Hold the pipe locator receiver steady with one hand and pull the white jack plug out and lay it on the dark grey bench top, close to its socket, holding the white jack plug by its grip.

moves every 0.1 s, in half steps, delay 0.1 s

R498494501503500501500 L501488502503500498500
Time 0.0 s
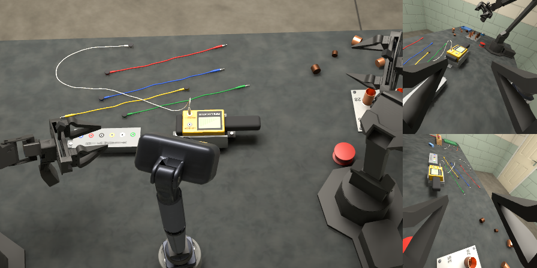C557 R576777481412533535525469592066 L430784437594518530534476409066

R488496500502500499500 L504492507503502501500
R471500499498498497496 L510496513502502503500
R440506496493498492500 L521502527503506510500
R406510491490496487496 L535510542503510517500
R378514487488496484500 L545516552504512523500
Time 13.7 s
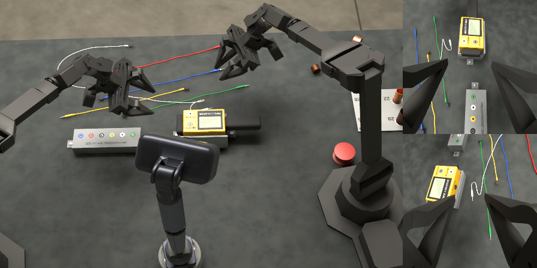C557 R499804493443576469476520595045 L455800469569572493499491400066

hold
hold
hold
hold
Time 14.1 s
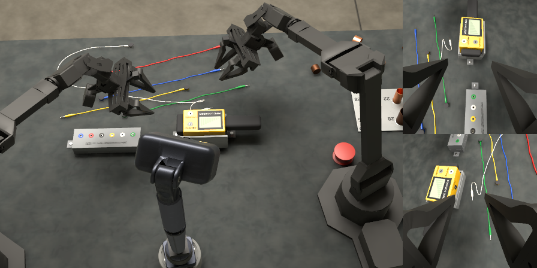C557 R499804493442576469476520595045 L455800469569572493499491400066

hold
hold
hold
hold
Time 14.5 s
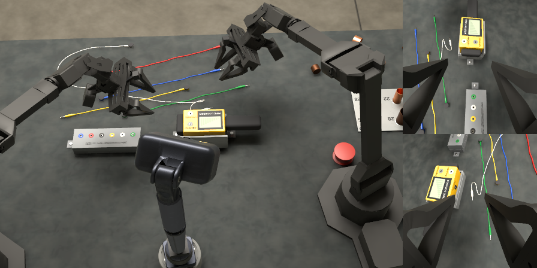C557 R499804493442576469476520595045 L455800469569572493499491400066

done
